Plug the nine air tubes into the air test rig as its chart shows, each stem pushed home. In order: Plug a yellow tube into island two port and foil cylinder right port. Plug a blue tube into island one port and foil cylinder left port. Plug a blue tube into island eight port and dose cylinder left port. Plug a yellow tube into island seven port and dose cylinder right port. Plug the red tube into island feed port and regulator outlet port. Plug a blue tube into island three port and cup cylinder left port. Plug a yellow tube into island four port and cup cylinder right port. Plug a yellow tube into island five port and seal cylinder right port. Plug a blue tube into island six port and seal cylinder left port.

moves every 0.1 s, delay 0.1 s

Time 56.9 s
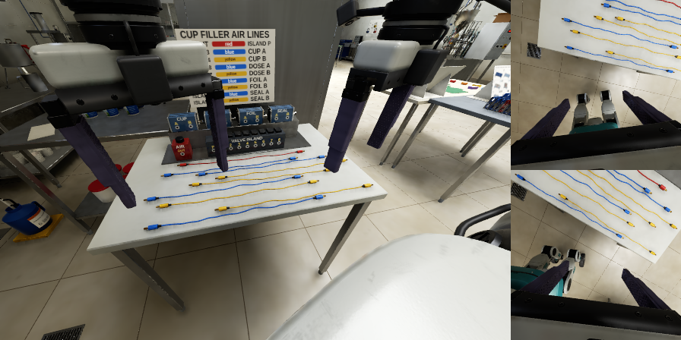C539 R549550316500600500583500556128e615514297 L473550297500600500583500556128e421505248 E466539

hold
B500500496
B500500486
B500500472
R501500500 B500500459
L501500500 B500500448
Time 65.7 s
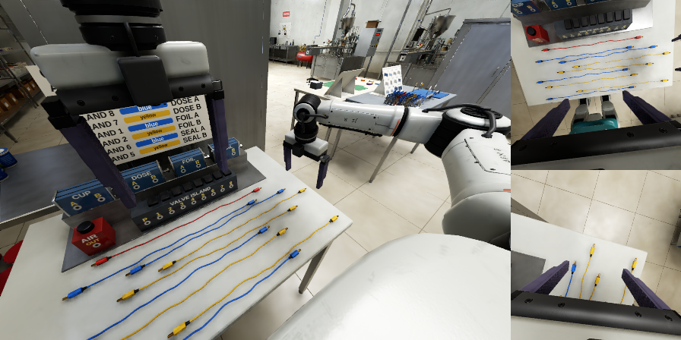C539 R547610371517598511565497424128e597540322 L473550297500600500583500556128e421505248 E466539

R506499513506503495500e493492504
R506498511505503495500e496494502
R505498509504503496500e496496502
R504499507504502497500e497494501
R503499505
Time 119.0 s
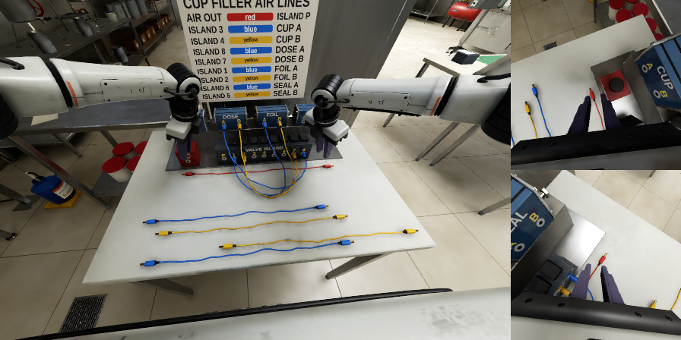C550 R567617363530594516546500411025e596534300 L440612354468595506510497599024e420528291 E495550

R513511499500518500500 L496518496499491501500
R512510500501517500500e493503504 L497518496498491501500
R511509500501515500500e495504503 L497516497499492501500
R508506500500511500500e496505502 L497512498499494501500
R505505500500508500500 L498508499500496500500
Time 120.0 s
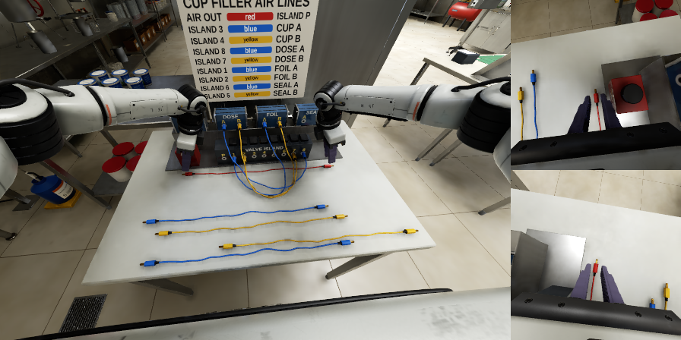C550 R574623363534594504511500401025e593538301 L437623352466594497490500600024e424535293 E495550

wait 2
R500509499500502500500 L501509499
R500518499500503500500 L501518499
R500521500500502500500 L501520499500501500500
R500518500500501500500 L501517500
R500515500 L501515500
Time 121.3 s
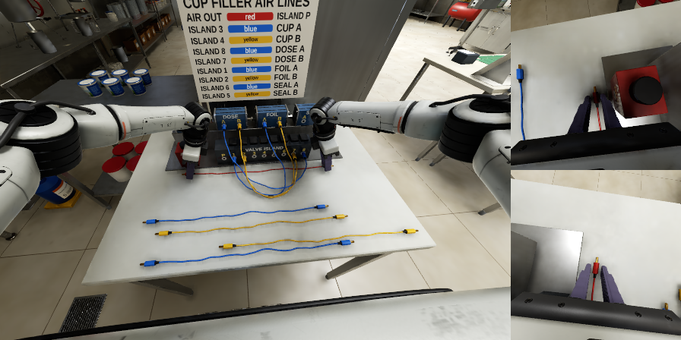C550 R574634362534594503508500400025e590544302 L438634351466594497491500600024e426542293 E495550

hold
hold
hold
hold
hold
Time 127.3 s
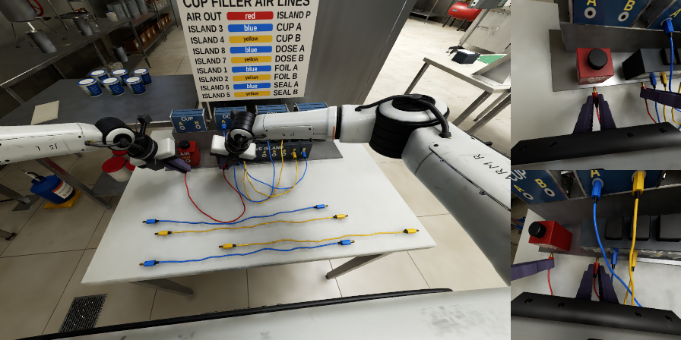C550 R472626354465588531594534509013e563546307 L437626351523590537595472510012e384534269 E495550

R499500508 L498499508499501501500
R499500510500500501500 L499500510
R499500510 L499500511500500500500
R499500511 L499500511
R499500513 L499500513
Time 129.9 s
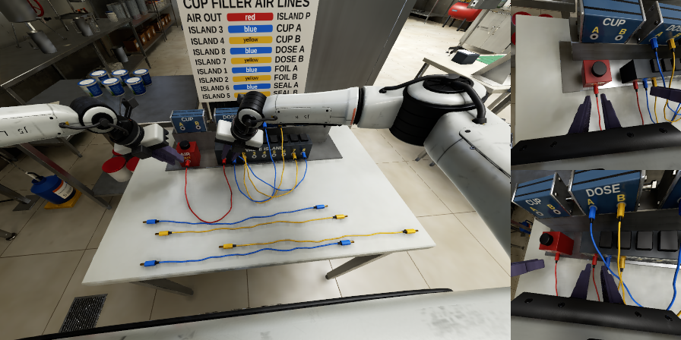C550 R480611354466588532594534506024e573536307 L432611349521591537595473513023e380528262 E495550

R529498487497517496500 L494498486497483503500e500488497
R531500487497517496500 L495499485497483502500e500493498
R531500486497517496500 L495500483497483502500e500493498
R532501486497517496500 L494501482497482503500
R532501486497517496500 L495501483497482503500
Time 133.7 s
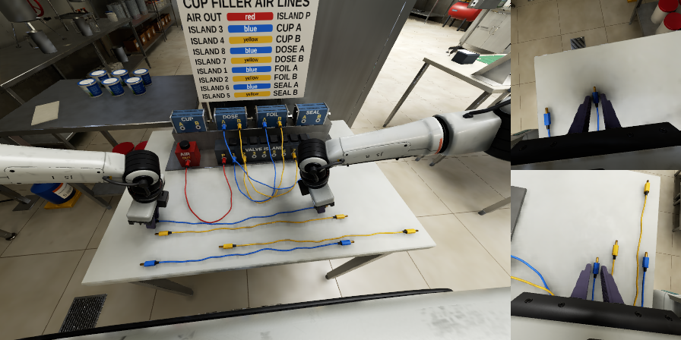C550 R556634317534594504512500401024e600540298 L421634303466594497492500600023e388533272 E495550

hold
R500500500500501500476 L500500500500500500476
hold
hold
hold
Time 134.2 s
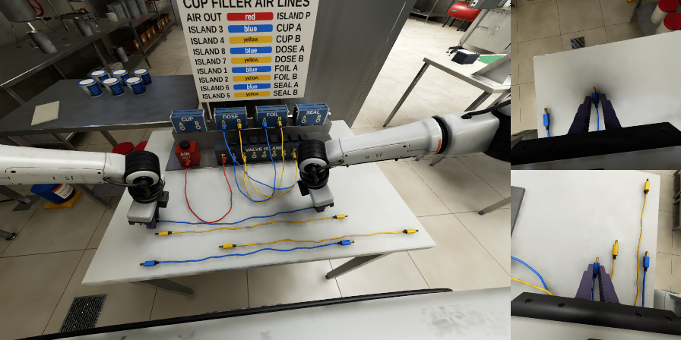C550 R556634317534594504512500401013e600540298 L420634303466594497492500600013e388533272 E495550

hold
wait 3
R498489502500496500500 L502489502500504500500
R495477504500492500500 L503477506500508500500
R490473506500488500500e497483501 L503473511500511500500
R487474507500485500500e494482502 L503474514500514500500
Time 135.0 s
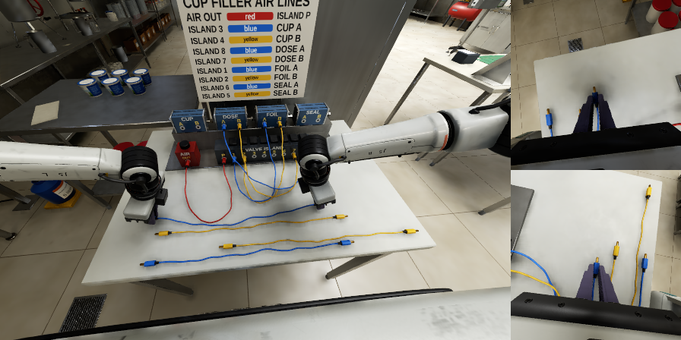C550 R554628318533594507520500402013e599535298 L421628305466594501501500600012e387529271 E495550

R486476507500485499500 L503476515500515500500
R486478506500487500500 L503478514500513500500
R489484505500490500500 L502484511500510500500
R494489503500493500500 L501489508500507500500
R497494502 L501495504
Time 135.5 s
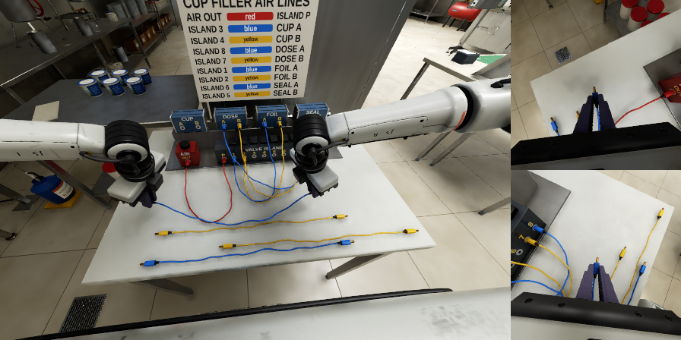C550 R548617321531594515543500410013e597529299 L423616312467594509524500597012e386524269 E495550

hold
hold
hold
R493490503500495500500 L501490507500505500500
R486479506500489500500 L503478514500511500500
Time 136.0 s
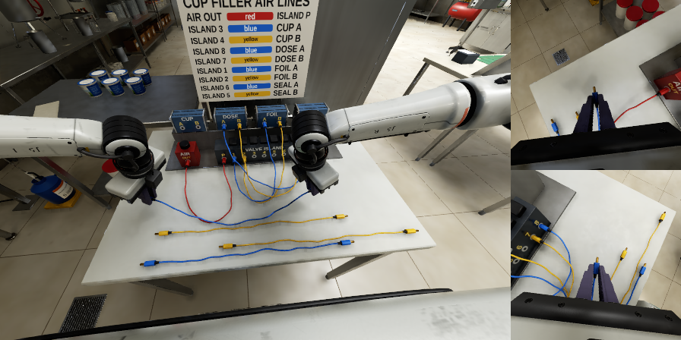C550 R546614322530594516547500412013e596528299 L423614314468594510529500596012e387523269 E495550

R481471507500486500500 L504470519500514500500
R477468509500484500500 L504467523500516500500e504483498
R474471511500483499500 L506469526500517500500e505485500
R472477512500482500500 L507474528500517500500
R473486512500482500500 L506482528500517501500
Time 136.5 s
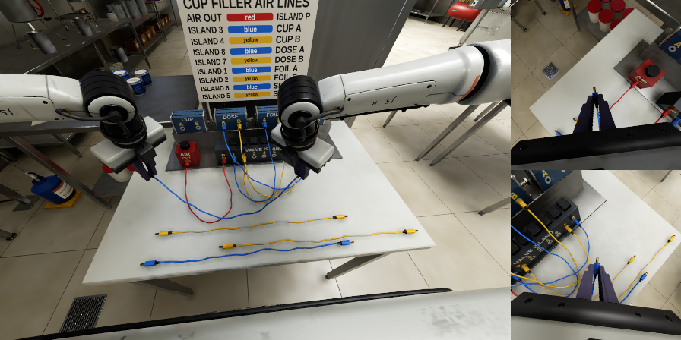C550 R533599327524594525572500431013e590520300 L426598327472594519557500582012e388516268 E495550

R475494511500483500500 L506488526500518501500
R474500511500483500500 L507492526501518500500
R473503511500482501500 L507495526501517499500
R473506512500482501500 L507498527500517500500
R473509512501483500500 L507500528500518500500
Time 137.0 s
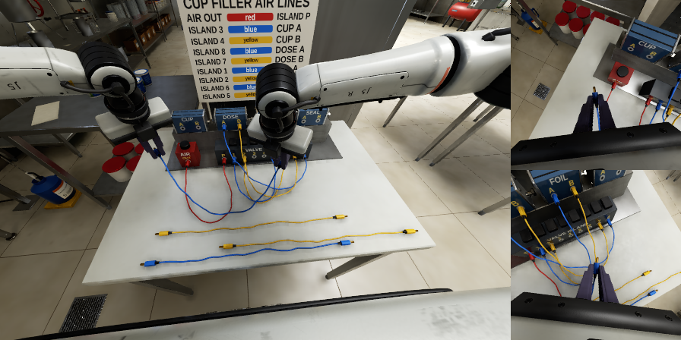C550 R518599334514594531591500459013e582521303 L430594342480594527581500559012e391517271 E495550

R475511512501483500500 L507501527501518500500
R477513514500482501500 L505502526501517500500
R478519518500483501500 L505504529501517500500
R480526522500484501500 L505508533500516500500
R485533526500485500500 L502512533500515500500
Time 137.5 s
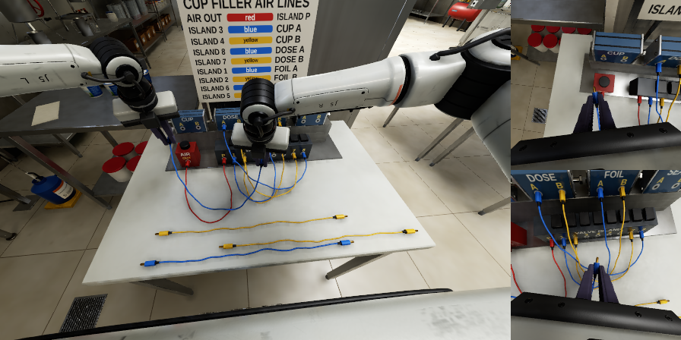C550 R505608343503594533600500491013e575528306 L433596358490594532596500530012e396521277 E495550

R491536528501486500500 L500514531501514500500
R495533525501488501500 L499513526501512500500e511510510
R497528521501491501500 L499512522501509500500
R498520518501495501500 L499511517
R499513514 L499510513501501500500
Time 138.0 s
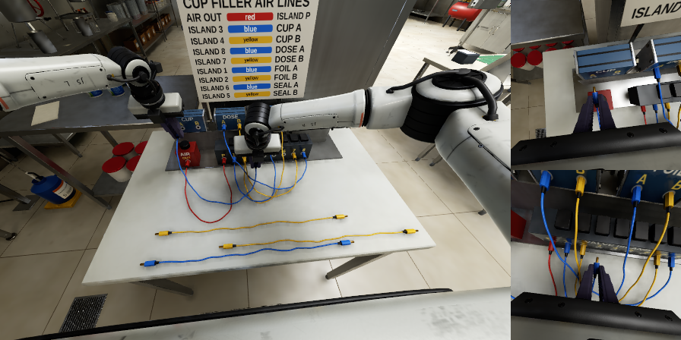C550 R502625355496594534599500510013e571538307 L432603372496594533599500511012e402528283 E495550

R500507507500500500500 L499506507
L500502503
hold
hold
hold
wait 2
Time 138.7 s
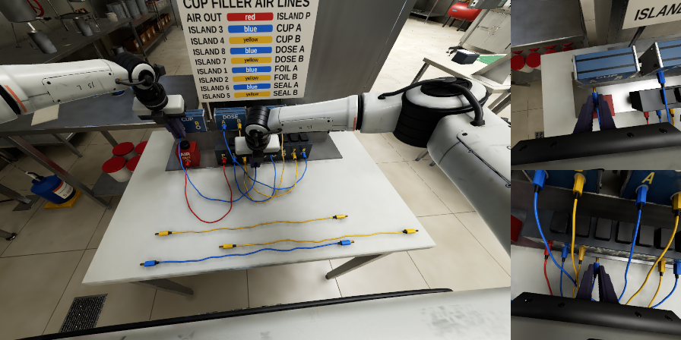C550 R502626357496594534599500511013e570540307 L432605374496594534599500511012e404529284 E495550

R500499504 L499500503
R500499508 L499500507
R499500509 L499500510
R499501510 L500500511
R499500512 L499499512
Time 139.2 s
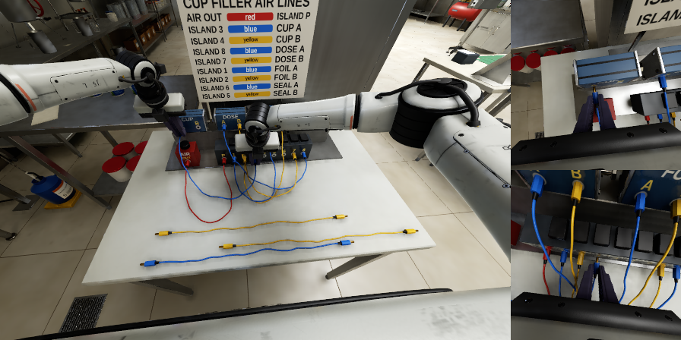C550 R501626361496594533599500511013e568541307 L432605378496594534599500511012e407530286 E495550

R499500513 L498500512
R499500513 L498500513
R499500513 L498500514
R499500513
R499500509
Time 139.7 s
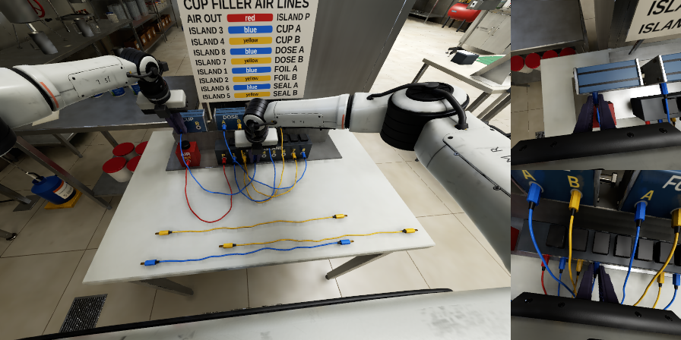C549 R501626365497595532599500510013e565542308 L431605382497595532599500510012e412532289 E495550

R500500504 L499500504
R500500499 L500500499
R500500498 L500500498
hold
hold
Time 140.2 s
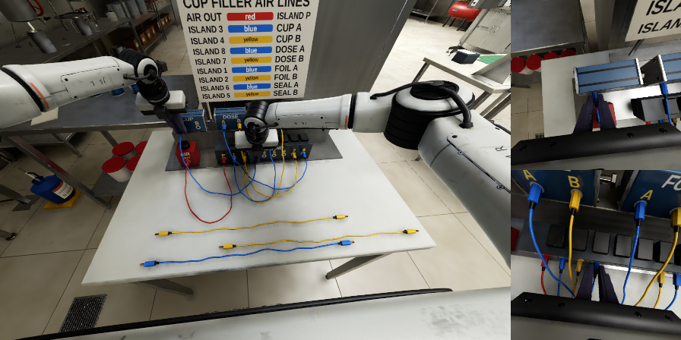C550 R501626364496594534599500510013e567541307 L431605380496594534599500511012e409531287 E495550

R500499499500500500515 L500500499500500500514
R500499499500500500512 L500500498500500500512
hold
hold
hold
hold
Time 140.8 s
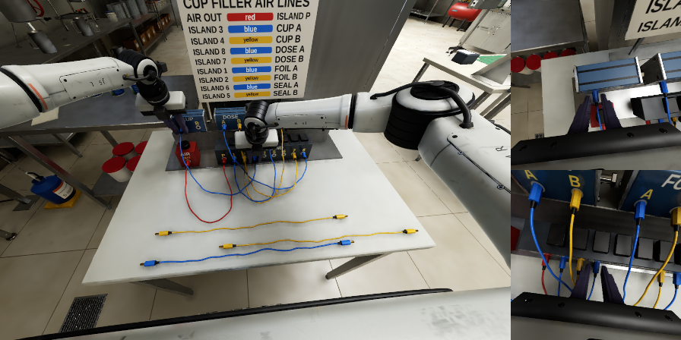C550 R501626364496594534599500511025e567541307 L431605380496594534599500510024e409531287 E495550

R501498499 L500499500
R501486495 L500493498
R501473490 L500487495
R505465484500502500500e512474498 L501484489
R510464481500504500500e514473497 L501486483500497500500
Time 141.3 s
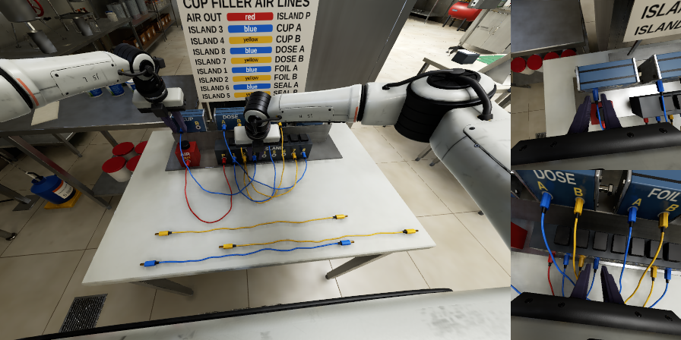C550 R502616359496594535600500509025e571534307 L432600377496594534599500511024e406528285 E495550

R516475481499509500500 L500494477500491500500
R521489482499515500500 L500502471499485500500
R525498482499517499500 L500508467499482500500
R527501482500518499500 L500510465500482500500
R527501481500518500500 L500511464500482500500e490492491
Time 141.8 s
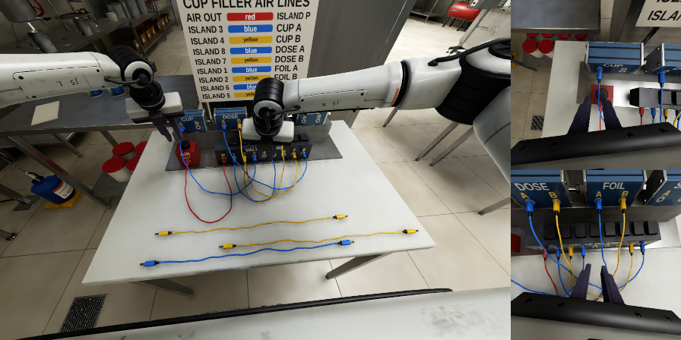C550 R514609349506594534599500483025e580527304 L432601361487594532593500537024e398523279 E495550

R527501481499518500500 L501511464499482500500e493493493
R528502481499518500500 L501511464499482499500e494496494
R528503481499518499500 L500511464499482499500
R527504481499517499500 L500510465499482500500
R527504481500517500500 L500511466499482500500
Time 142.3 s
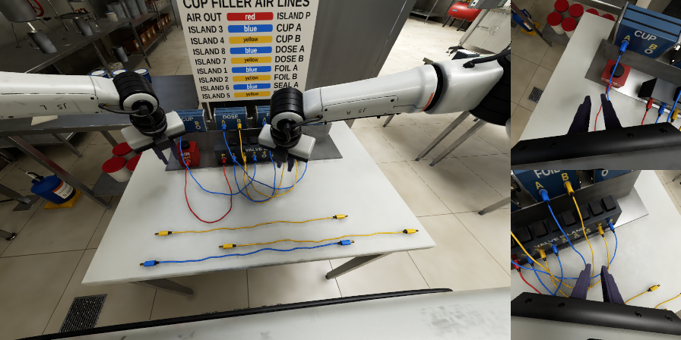C550 R529610338517594530587500451025e589526302 L432607341477594526575500566024e394521275 E495550

R527505480500518500500 L501511467499482500500
R527506480499518500500 L501511467499482500500
R527507480499518499500 L500511468500482500500
R527508480500518499500 L500511468500482500500
R526508480500518500500 L500511468499482500500
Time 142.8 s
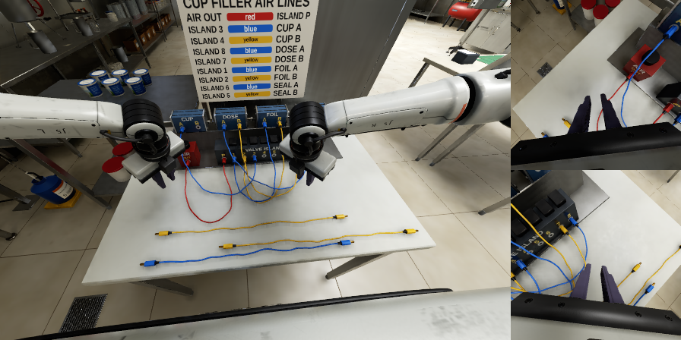C550 R545614327526594523565500424025e598528298 L432613323470594517548499588024e393522275 E495550

R527509480499517500500 L501511469499482500500e500501501
R527510480499517500500 L501511470499482500500
R526510480500518500500 L501510471500483500500
R526510480500518499500 L501510471500483500500
R526510480500517499500 L501510471499482500500
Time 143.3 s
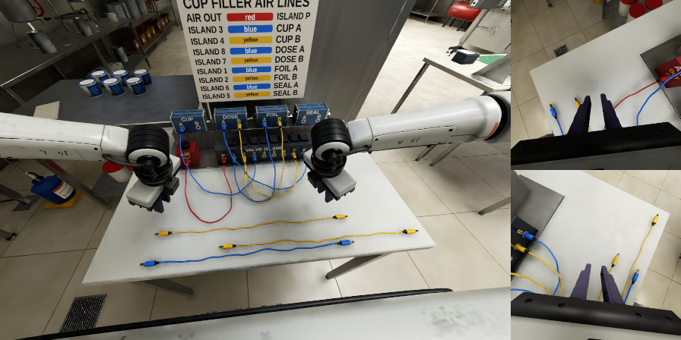C550 R559619316532594512535500406025e608532293 L433619306466594506516499599024e393525275 E495550

R524510482500516500500 L501510473499483499500
R521509484499515500500 L501509476500486500500
R515506487499511500500e509500492 L500507482500489500500
R510504492500507500500e507498494 L500505488499493500500
R505502496e503500497 L500502494499496500500
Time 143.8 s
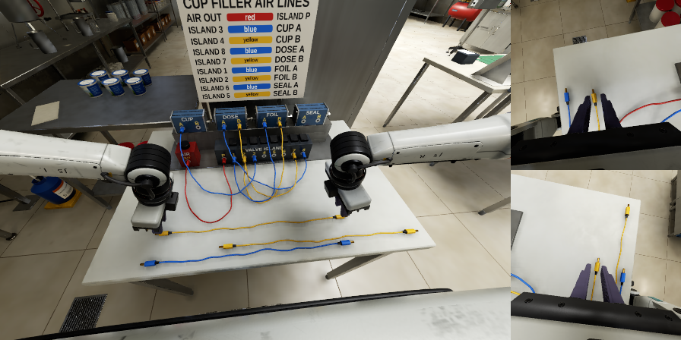C550 R570623308534594504512500401025e615534287 L433623294466594497491500600024e392528275 E495550

Re501501499 L501500499500499500500
hold
L500500500
hold
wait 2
R500509500500501500500 L500509500
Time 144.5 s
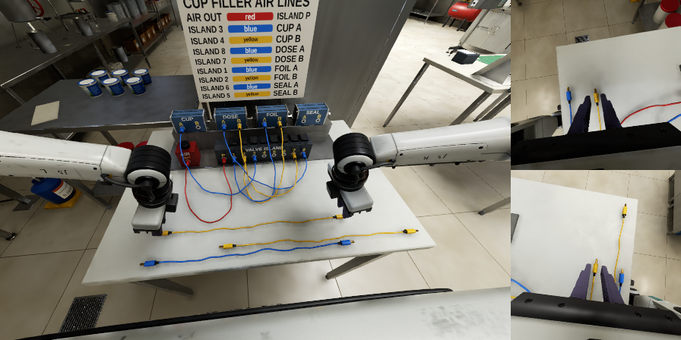C550 R570623308534594504511500401025e615534287 L433623294466594497490500600024e392528275 E495550

R500518500 L500518500e504507505
R500520500 L500520500e504507505
R501517501500501500500 L501517500
R500515500 L500515499
R500512500500500500500 L500512500
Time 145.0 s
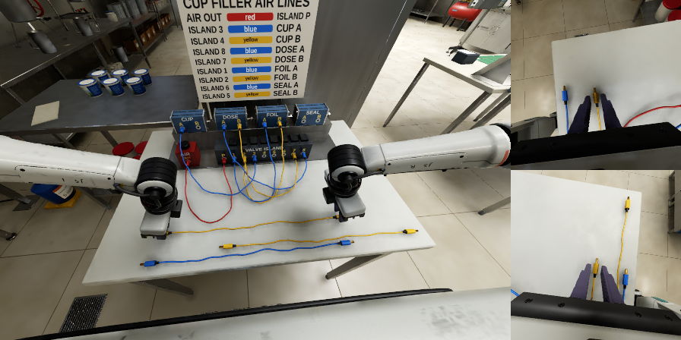C550 R570632308534594503510500400025e613538289 L434632294466594496490500600024e394533277 E495550

R500507499 L500507500
hold
hold
R500500500500500500476 L500500500500499500476
hold
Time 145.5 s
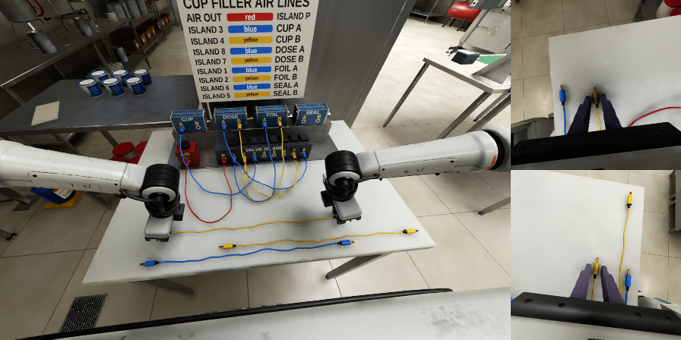C550 R570635308534594503510500400025e613539289 L434635294466594497490500600024e394534278 E495550

hold
hold
hold
hold
hold
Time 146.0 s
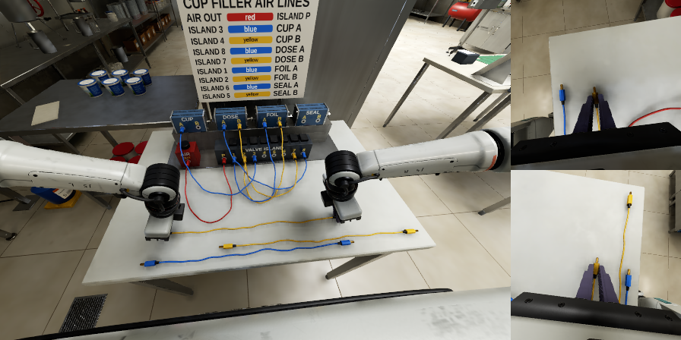C550 R570635308534594503510500400013e613539289 L434635294466594496489500599012e394534278 E495550

hold
R498488502500496500500 L501489503500504500500
R494477505500492500500 L503477506500508500500
R490473507500488500500 L504473511500512500500
R486474509500485500500 L504474518500515500500
R484476510500485500500 L503476519500515500500
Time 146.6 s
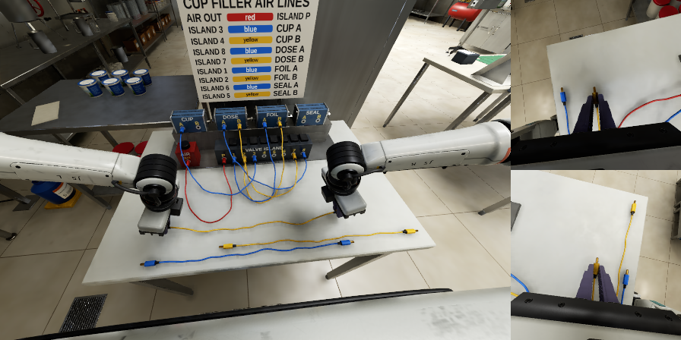C550 R567625310533594508524500403013e613534289 L435625298466594502504500600012e393528277 E495550

R485478509500487499500 L503479517500513500500
R489484507500490499500 L503484513500510500500
R493490505500493500500 L502489509500507500500
R497495503 L501494505
R499498501 L500498502500501500500
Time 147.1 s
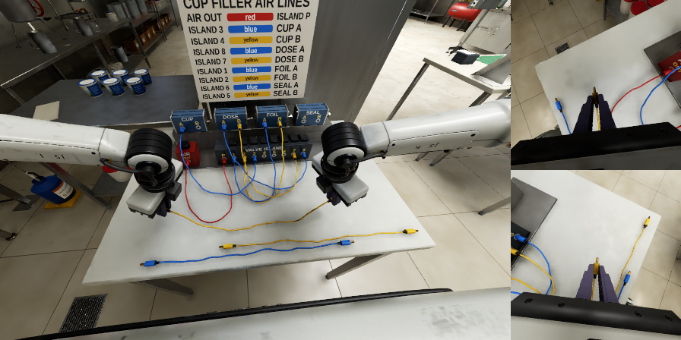C550 R561616314531594515543500410013e610530291 L436616305467594508524500597012e393523275 E495550

hold
hold
R493490504500495500500 L502490508500505500500
R485479508500489500500 L504479517500510500500e502487498
R479471511500486500500e489482504 L504471523500514500500e503483497
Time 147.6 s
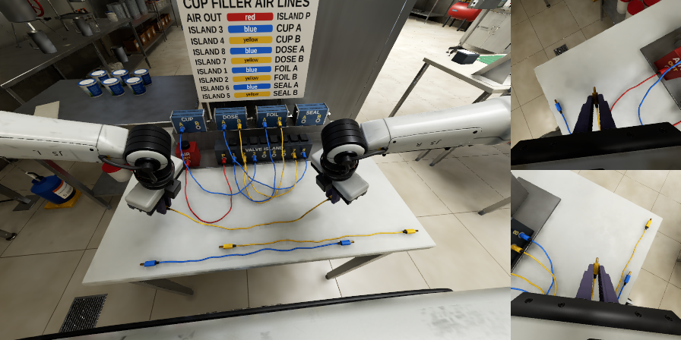C550 R558613316530594517548500412013e608528291 L437613308468594510530500596012e394521275 E495550

R476468514500484500500e487480505 L505467528500517500500e503484497
R472471517499482500500 L507469532500517500500
R470477518500482500500 L508474535500517500500
R471486517500483500500 L508481533500518500500
R472494516500482500500 L507487531501518500500
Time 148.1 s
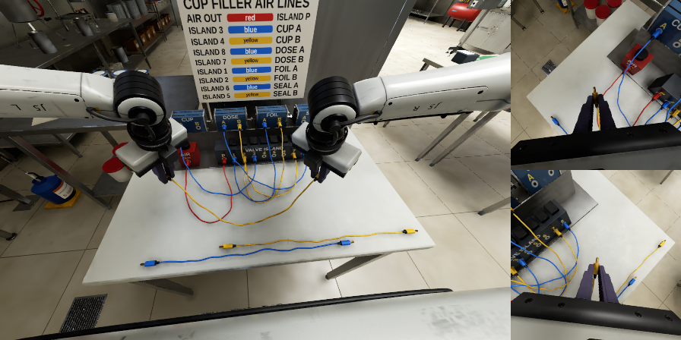C550 R543598324524594525573500432013e599520296 L440597325473594519558501581012e396515275 E495550

R472500515500482501500 L507492531501518500500
R471503516501482501500 L508496532501518500500
R470506517501482500500 L509498533501518500500
R470508517500483500500 L508500534501518500500
R472510518500483501500 L507501533501518500500
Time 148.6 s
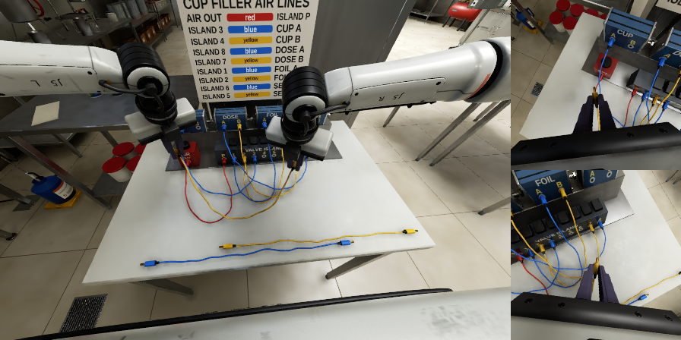C550 R527599333514594531592499461013e589522301 L445594343481594527582500557012e400517279 E495550

R475513519501482501500 L507502531501518500500
R478519521501483501500 L506504533501517500500e510506508
R479525524500484501500e487513506 L505507535500516500500
R485532528500484500500 L503511535500515500500
R491537529501485500500 L500514532501514500500
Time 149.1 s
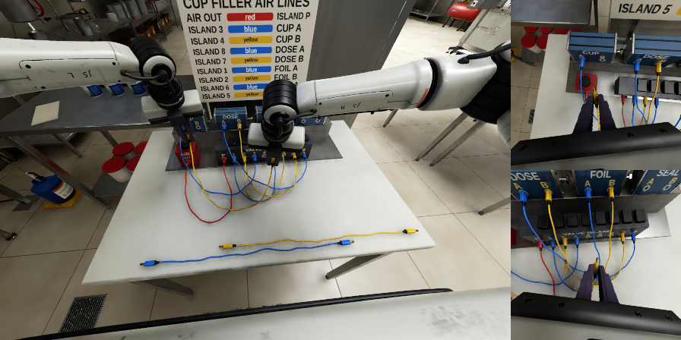C550 R514609345503594534600500493013e582529304 L448596361491594532596500527012e407522284 E495550

R495534526501488501500 L499514527501512500500
R498528522501491501500 L499512522501510500500
R499521517500495500500 L498511517
R499514513 L499511514
R499506507 L499507508
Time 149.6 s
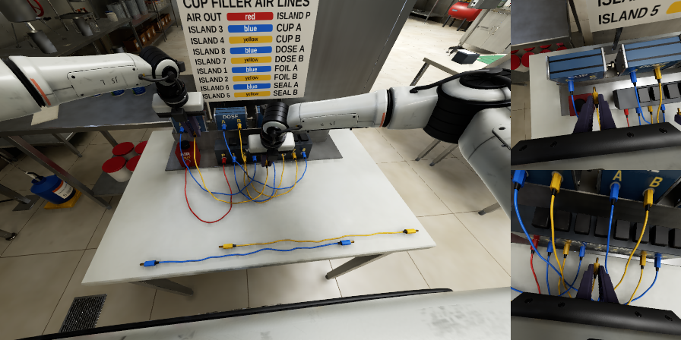C550 R512625357497594534599500511013e578538306 L447603374496594533599500510012e412529288 E495550

R500502502
hold
hold
L500500500500501500500
hold
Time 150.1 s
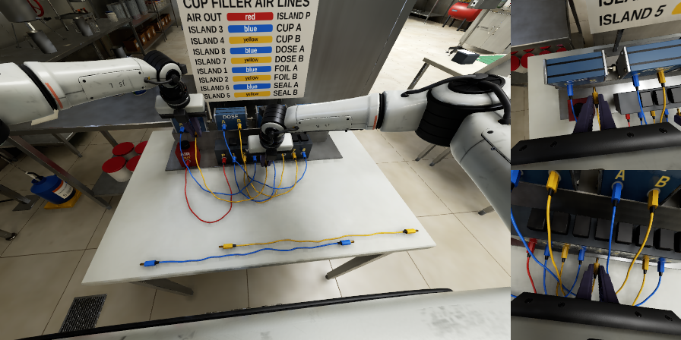C550 R512626359497594534599500510013e578538306 L447604376496594534599500510012e412530288 E495550

hold
R500500504 L500500504
R500500508 L499500508
R499500509501500501500 L499500510500499500500
R499500510 L500500510
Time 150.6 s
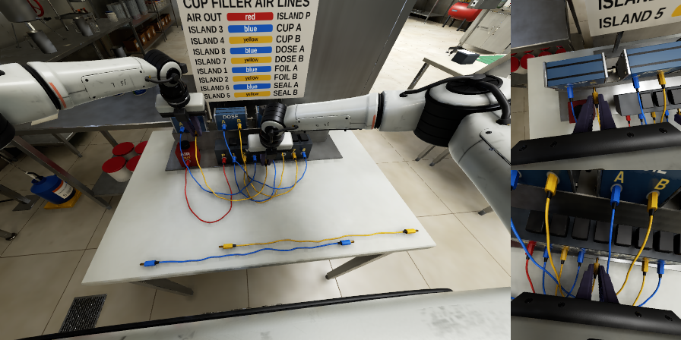C550 R512626361497594534599500510013e577539306 L447604378496594534600500510012e415531290 E495550

R499500512 L499499511
R499500512 L499499513
R499499513 L498499514
R499499513 L498499513
R499500513 L499500512
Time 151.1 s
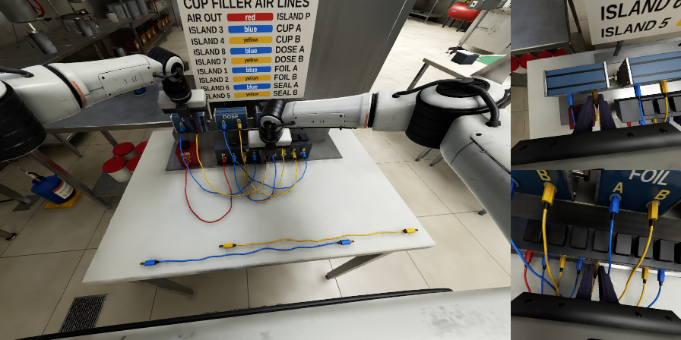C549 R511626365496594533599500510013e574540307 L446605383496595532599500510012e421533293 E495550

R500500508 L499499508
R500500503502500500500 L499499504
R501499499 L500499499
R501499498 L500499498
L500499498
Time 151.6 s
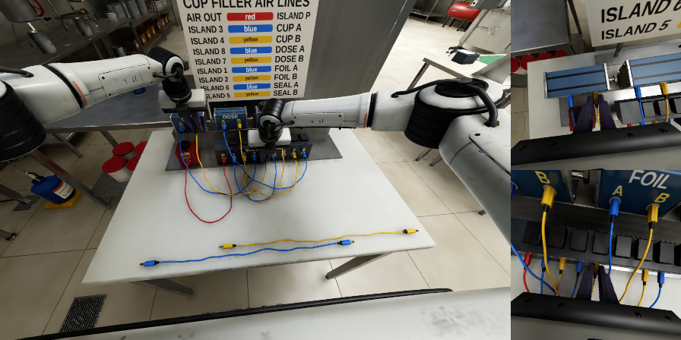C550 R511626365496594534599500510013e576540306 L446604382496594534599500510012e419532291 E495550

hold
hold
R501499498500500500514 L500499498500500500514
R501499498500500500511 L500499498500500500511
hold
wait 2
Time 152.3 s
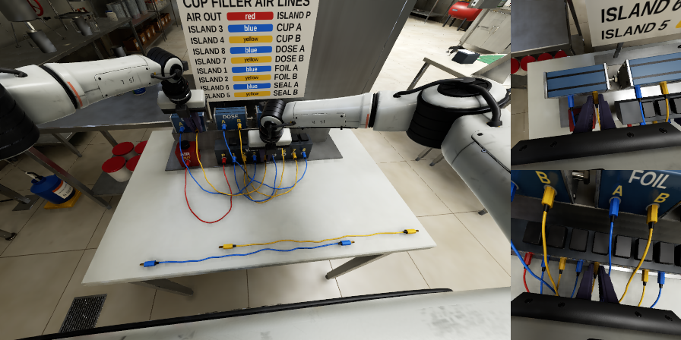C550 R511626365496594534599500511027e576540306 L446605382496594534599500510022e418532291 E495550

hold
R500493498 L500497499
R501480493 L500490497
R504467487500501500500 L502485492
R508462481500502500500 L503484486500498500500
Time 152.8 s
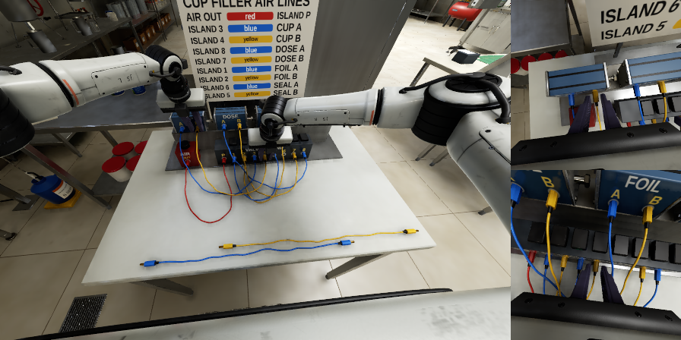C550 R512620363496594535599500510024e579535305 L447601381496594534599500510023e416529290 E495550

R517469479500506500500 L506490478500494500500
R529483478499513500500 L509499470500488500500
R538495477499517500500 L512506465499483500500
R543500477499518499500e528492488 L513509462499482500500e496489496
R544502476499518499500 L514510460500482500500e498490497
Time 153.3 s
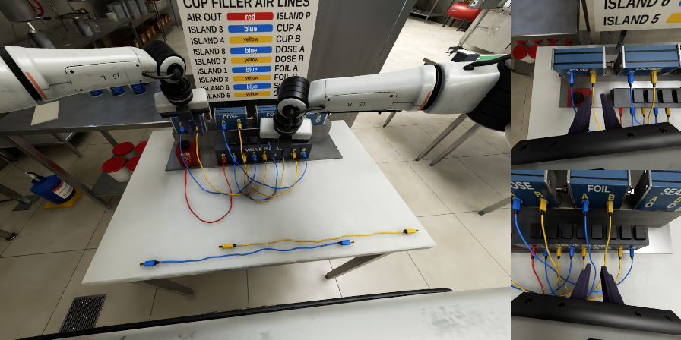C550 R526609351503594535599501490024e594527300 L451600365489594533595500530023e411523286 E495550

R543501475499518500500 L514511459500482499500e501492499
R543502476499518500500 L514511459499482499500
R544502476500518499500 L514511459499482500500
R543503475500518499500 L514511460499482500500
R542503476499518500500 L515511461499482500500
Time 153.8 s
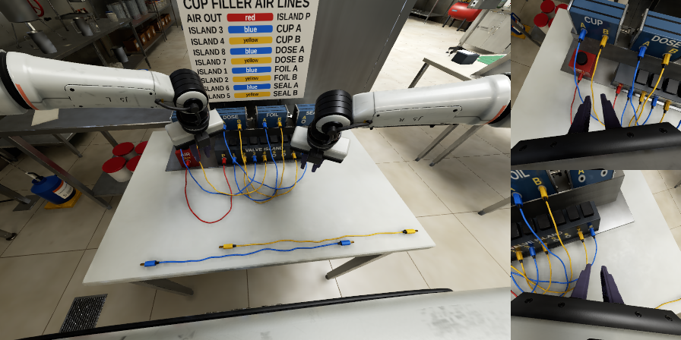C550 R550610337515594532590501456024e610528290 L459606343479594528579500561023e413520287 E495550

R543504476499518500500 L515511461499481500500
R543505475499518499500 L515511462499481500500
R542506475499518499500 L514511463499482499500
R542507475500518500500 L513511464500482499500
R543509475500518500500 L514510465500482500500e518504506
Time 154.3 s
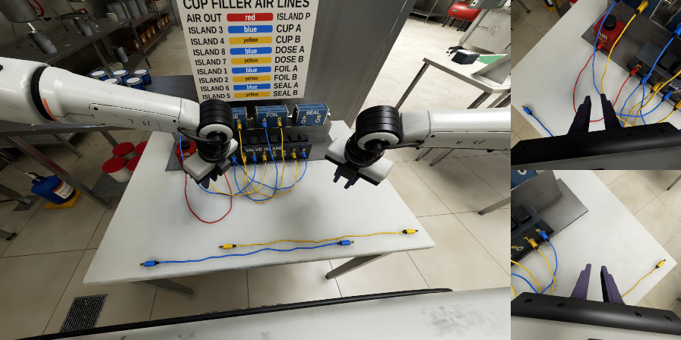C550 R574612323524594524570501428024e626532275 L467612321471594518553500585023e420522290 E495550

R543510475499518499500e521507468 L515510466499482500500e520504506
R542510475499518499500e518507468 L514511466499482500500
R541510475500518500500 L513511466500482500500
R542511474500518500500 L514511466500482500500
R542510475500517499500 L515510467500482500500
